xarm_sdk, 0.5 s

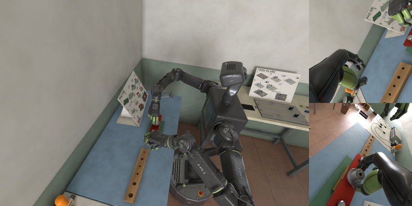R 431 29 990, -2 0 -100, -2 100 0, 38, tips 15 20 124, 24 73 126, 6 73 125, -10 40 66, -21 40 59. L 422 309 1102, 43 10 -90, -79 52 -32, 24, tips 15 -27 124, 24 -66 125, 6 -67 125, -10 -41 66, -21 -39 60. Base. Camera 363 718 1758, 10 -75 -66, -98 -18 6
right.set_servo_cartesian([431.3, 29.1, 990.2, 179.9, -0.9, -178.8])
right.set_gripper_position(340)
right.move_thumb(15.0, 20.0, 124.3)
right.move_index(24.1, 73.4, 125.6)
right.move_middle(6.3, 73.3, 124.9)
right.move_ring(-10.0, 40.4, 65.9)
right.move_little(-21.2, 39.6, 59.1)
left.set_servo_cartesian([421.8, 309.4, 1102.2, -160.4, 17.7, -117.2])
left.set_gripper_position(213)
left.move_thumb(15.0, -27.3, 124.2)
left.move_index(24.2, -65.9, 125.4)
left.move_middle(6.3, -66.8, 125.2)
left.move_ring(-9.7, -40.5, 66.4)
left.move_little(-21.0, -39.4, 59.6)
base.move(0.0, 0.0, 0.0)

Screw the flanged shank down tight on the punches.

right.set_servo_cartesian([431.4, 30.9, 990.2, 179.5, -0.3, -124.5])
right.set_gripper_position(338)
right.move_thumb(15.1, 19.4, 124.3)
right.move_index(24.2, 74.1, 125.4)
right.move_middle(6.2, 73.9, 125.0)
right.move_ring(-10.1, 40.3, 65.7)
right.move_little(-21.8, 39.7, 58.6)
left.set_servo_cartesian([421.9, 309.6, 1102.1, -160.4, 17.7, -117.2])
left.set_gripper_position(212)
left.move_thumb(15.0, -27.0, 124.2)
left.move_index(24.2, -66.4, 125.5)
left.move_middle(6.3, -67.5, 125.3)
left.move_ring(-9.8, -40.6, 65.6)
left.move_little(-20.7, -39.4, 59.8)
base.move(0.0, -0.1, 0.0)
